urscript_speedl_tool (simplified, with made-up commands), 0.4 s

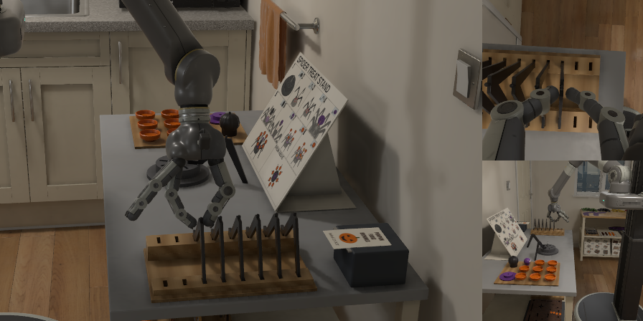R -60 659 1364, 7 92 -39, -98 0 -18, 10, tips 0 -18 175, 30 124 157, 0 15 178, -30 124 157. Base. Camera 781, 1 37 93, 100 -3 0

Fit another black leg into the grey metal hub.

speedl(in_tool([0.000, 0.000, 0.000, 0.00, 0.00, 0.00]), a=5)
rq_move(255)
set_thumb([0.000, 0.003, 0.001])
set_index([0.000, 0.000, 0.000])
set_middle([0.000, -0.006, 0.000])
set_ring([0.000, 0.000, 0.000])
set_base([0.000, 0.000, 0.000])
